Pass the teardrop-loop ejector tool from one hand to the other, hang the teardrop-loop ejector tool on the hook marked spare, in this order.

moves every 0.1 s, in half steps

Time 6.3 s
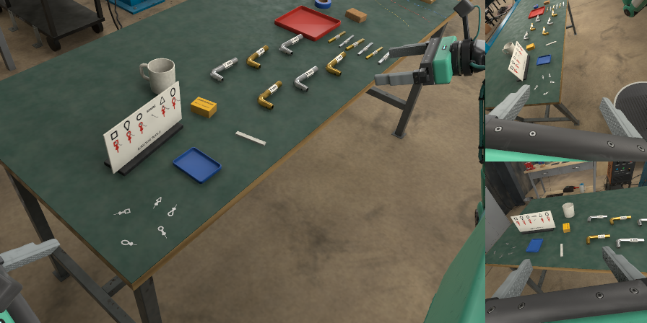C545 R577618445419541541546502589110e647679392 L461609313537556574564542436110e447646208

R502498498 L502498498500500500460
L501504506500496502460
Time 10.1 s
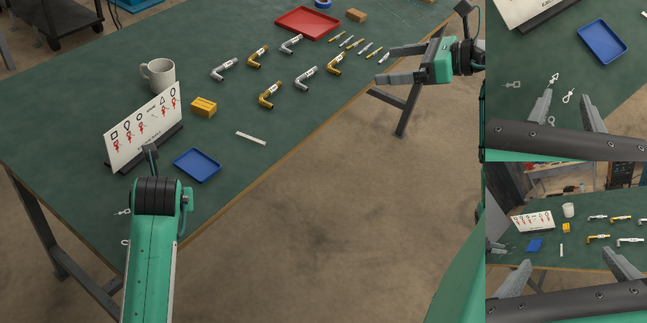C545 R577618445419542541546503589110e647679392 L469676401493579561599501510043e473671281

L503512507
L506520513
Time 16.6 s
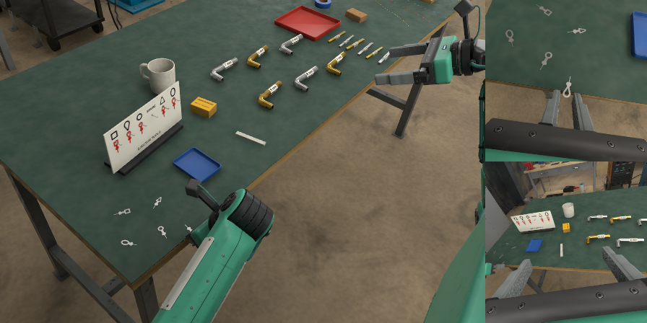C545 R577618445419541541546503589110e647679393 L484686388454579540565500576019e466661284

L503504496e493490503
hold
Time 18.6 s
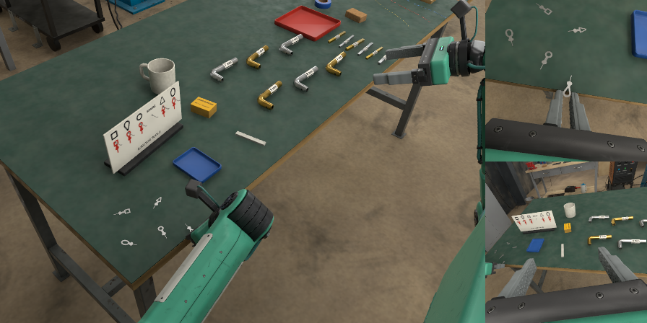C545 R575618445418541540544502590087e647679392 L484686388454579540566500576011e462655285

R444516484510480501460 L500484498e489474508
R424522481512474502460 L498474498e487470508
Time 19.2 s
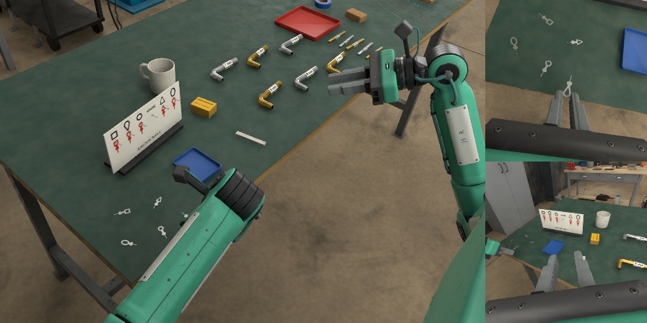C545 R547628439408535518514487598026e639683393 L483677390463584539561490579011e457645287

R408528476516468502500 L485476518508482457500
R407526476518468503500 L485478520509482453500
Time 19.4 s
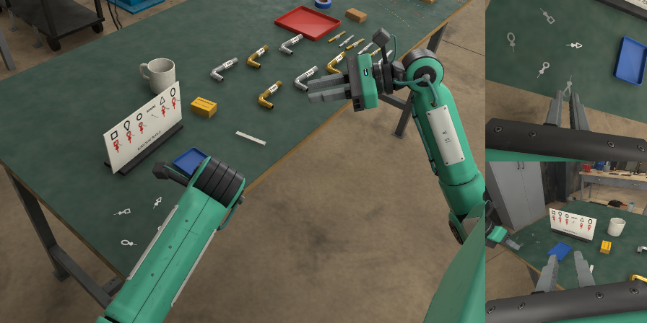C545 R536631437406534508502481598026e636683394 L481674392475588540552478582011e457646286

R407528476518468501500 L485478520509482451500
R408528476516468500500 L483476520511480451500
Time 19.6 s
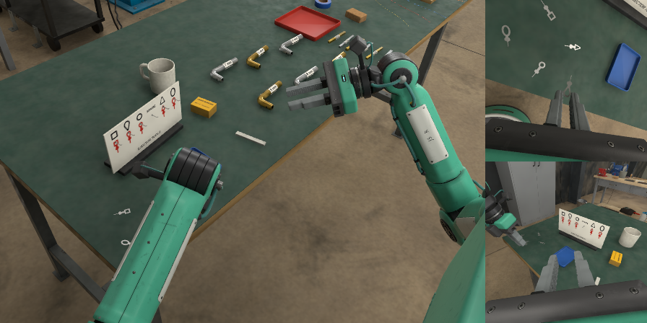C545 R526634434406534499490475596026e632683397 L479672394489590541541466585011e458648285

R410528477516468502500e444500522 L483476522511480451500
R411528475516468502500e437502519 L483476522511482451500
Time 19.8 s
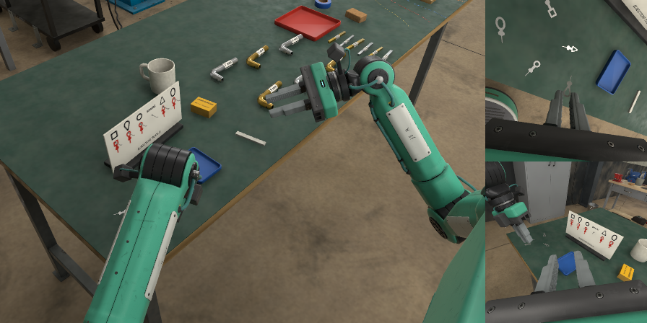C545 R516638432406533490479469593026e626683399 L477670397503589545527456586011e459650284

R408530476516470502500 L485474522511482451500
R408530476516470502500 L485474522509480451500
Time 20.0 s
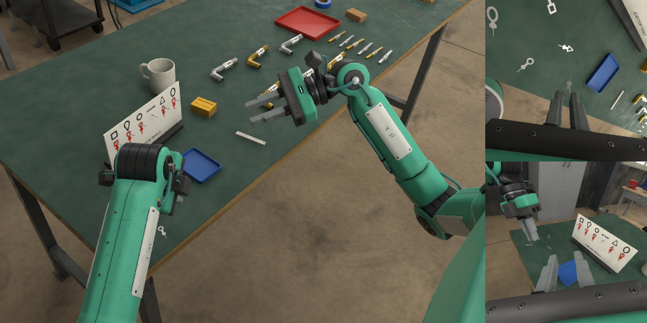C545 R508641430407534483471465589026e619682401 L476668399514587547516451586011e460652284

R410530477516468502500 L484472524509480453500
R412528477516468500500 L482472524509482453500
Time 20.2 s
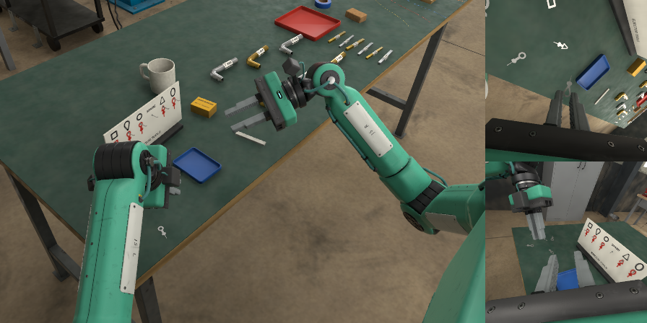C545 R495645427411535472458458581026e612681404 L473664403529580552496446584011e462653285

R412528477516468500500e415488516 L480470523509482451500
R412528477514470502500 L480468523511480451500
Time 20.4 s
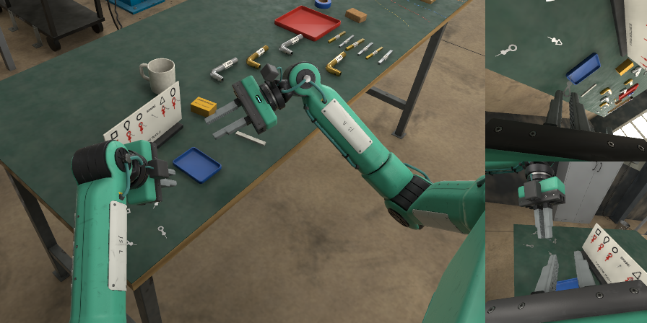C545 R486649425415537463449454572026e603680406 L471661406540572557480446582011e463655286

R421528476512478502500 L481470521511480453500
R431526474510484501500 L481470521509480453500
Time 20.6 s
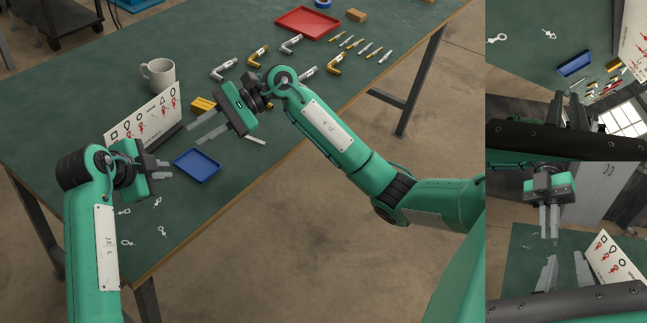C545 R479651423417538459444451567026e595679407 L469659408546564562468447579011e465656287

R443522473 L481470521509482453500
R453518475502498500500 L481472521510484457500
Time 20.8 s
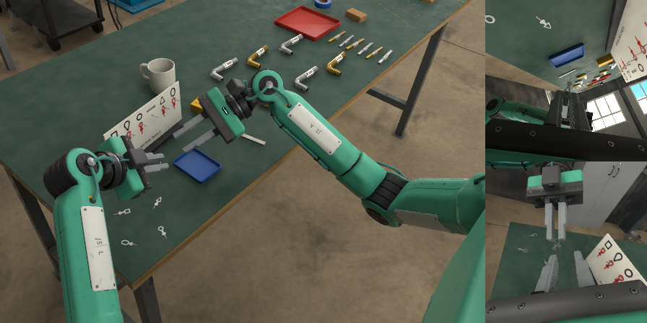C545 R471655420419538456442450564026e589678406 L467655411553550568450454573011e467657289

R468514481 L486478514507486469500
R480506487 L491484509505490481500
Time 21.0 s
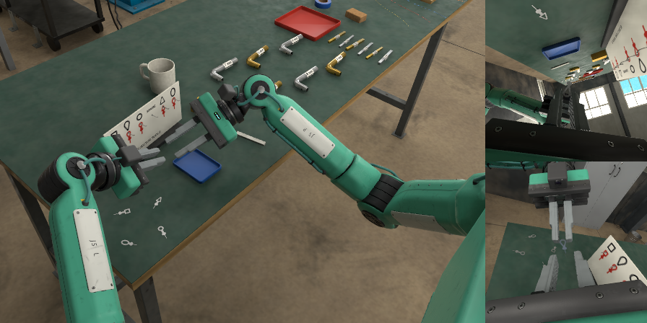C545 R468656418419538456442450564026e587679405 L465653413555543571442458570011e468658290

R491502493 L496492501503496490500
hold
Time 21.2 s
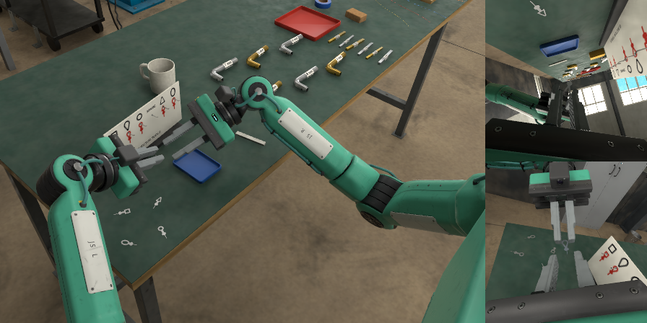C545 R467657418419538456442450564026e586679405 L465653413556541572440459569011e469658290

hold
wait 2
R501496496
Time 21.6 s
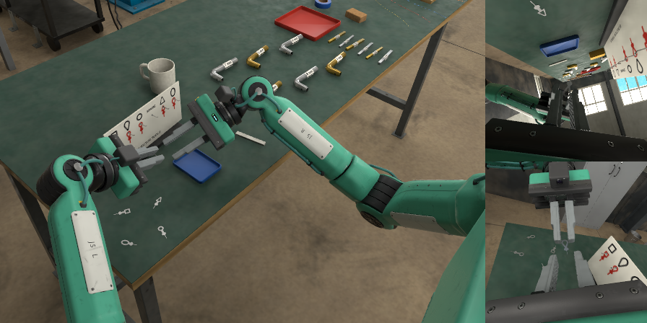C545 R467657418419538456442450564026e586679405 L465653413556541572440459569011e469659290

R503494494
hold
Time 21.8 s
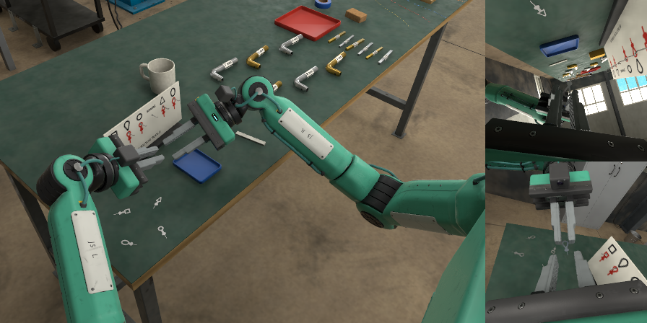C545 R467656417419538456442450564026e586679405 L465653413556541572440459569011e469659290

hold
hold
R495500495500500500490
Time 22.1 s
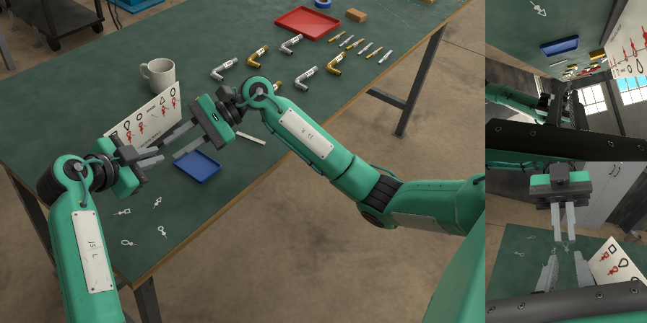C545 R467656417419538456442450564026e586679405 L465653413556541572441459569011e469659290

R491504495
R485508492500498502500e479504489
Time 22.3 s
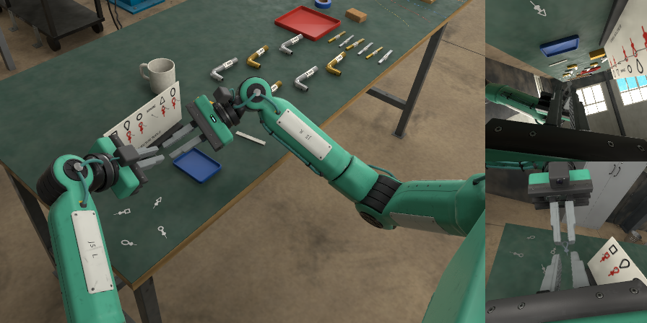C545 R466657417419538456442450564016e585679404 L465653413556541572441459569011e469659290

R481510491
R481510489498498502500
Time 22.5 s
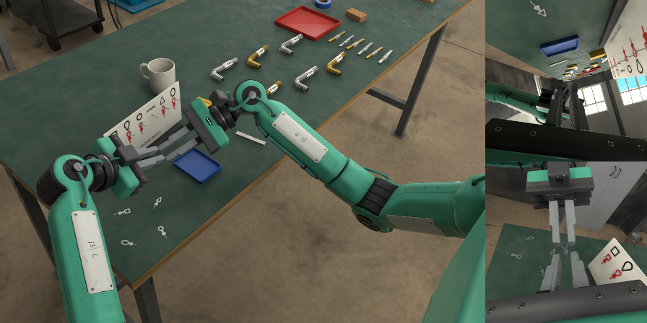C545 R463659416419537455442449564016e583679403 L465653413556541572440459569011e469659290

R483508491
R483506491500500502500
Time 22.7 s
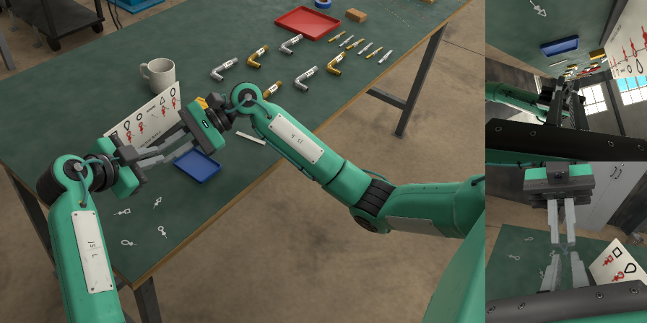C545 R462660416419537455442450564016e582680402 L465653413556541572440459569011e469659290

R487504490
R491502491
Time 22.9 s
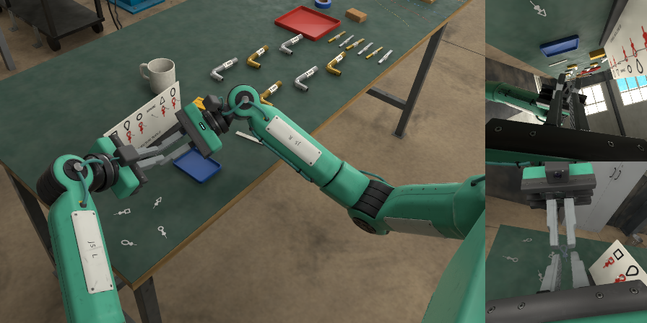C545 R460661415419536455442449564016e581680401 L465653413556541572440459569011e469659290

R495502495
R497500495
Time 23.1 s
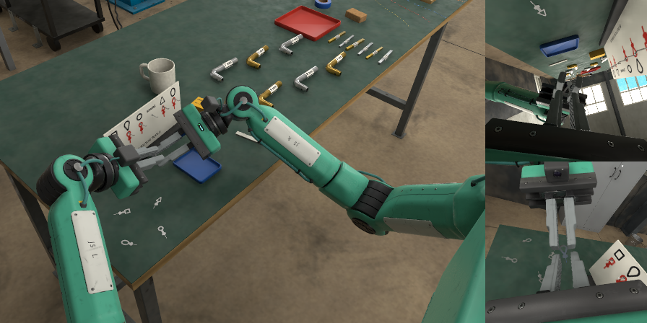C545 R459661415419536455442449564016e580680401 L465653413556541572441459569011e469659290

hold
hold
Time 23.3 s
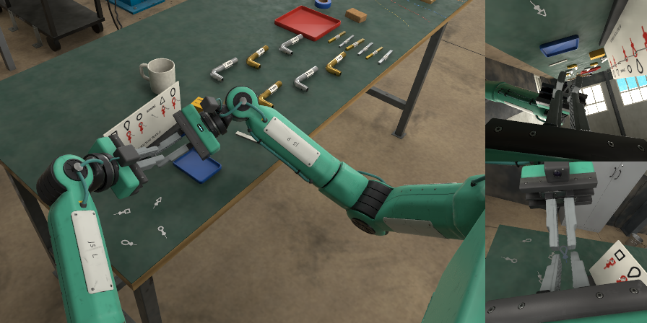C545 R459661414419536455442449564016e580680401 L465653413556541572440459569011e469659290

R500496498500500500492
hold
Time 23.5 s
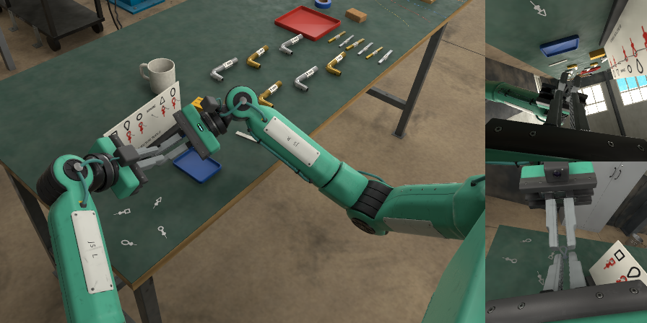C545 R459661414419536455442449564008e580680401 L465653413556541572440459569011e469659290

hold
hold
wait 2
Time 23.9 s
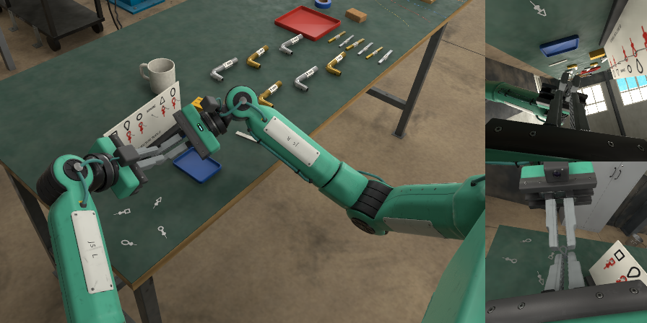C545 R459661414419536455442449564008e580680401 L465653413556541572440459569011e469658290

L500498498500500500512
hold
